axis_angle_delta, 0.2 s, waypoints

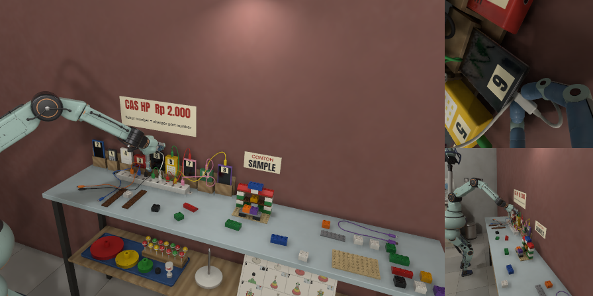R 572 -515 169, 81 -11 -58, 57 -14 81, 72, tips 0 -107 128, 12 5 137, -12 4 136. Base. Camera -843 -1049 829, 91 13 -39, 16 -99 4

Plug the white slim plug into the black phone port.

position: 0.1 0.0 -0.2; rotation: -0.87 0.47 -0.15 0.1; gripper: 5.7; thumb: 0.0 0.0 0.0; index: -0.8 -0.2 -0.5; middle: 0.7 -0.2 -0.4
base: 0.0 0.0 0.0
